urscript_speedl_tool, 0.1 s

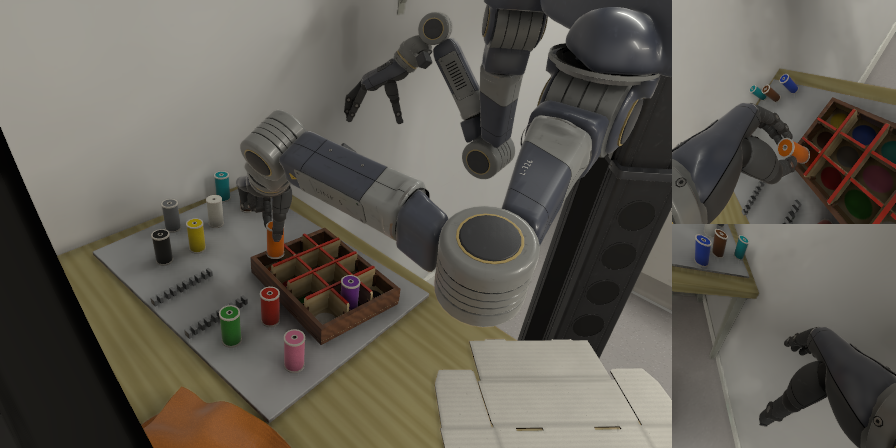R 116 516 1184, 0 100 0, -100 0 5, 96, tips 15 -12 123, 21 106 124, 4 106 125, -13 107 122, -28 104 102. L -75 517 727, 0 100 0, 26 0 -97, 22, tips 15 -29 124, 24 -66 125, 6 -66 125, -10 -43 56, -22 -41 51. Base. Camera 627, 3 57 82, 100 -5 0

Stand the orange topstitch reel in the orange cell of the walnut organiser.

speedl(in_tool([0.000, 0.000, 0.000, 0.00, 0.00, 0.00]), a=5) # right
rq_move(0) # right
set_thumb([0.000, 0.000, 0.000]) # right
set_index([0.000, 0.000, 0.000]) # right
set_middle([0.000, 0.000, 0.000]) # right
set_ring([0.000, 0.000, 0.000]) # right
set_little([0.000, 0.000, 0.000]) # right
speedl(in_tool([-0.002, -0.005, 0.097, 0.00, 0.00, 0.00]), a=5) # left
rq_move(235) # left
set_thumb([0.000, 0.000, 0.000]) # left
set_index([0.000, 0.000, 0.000]) # left
set_middle([0.000, 0.000, 0.000]) # left
set_ring([0.000, 0.000, 0.000]) # left
set_little([0.000, 0.000, 0.000]) # left
set_base([0.000, 0.000, 0.00])
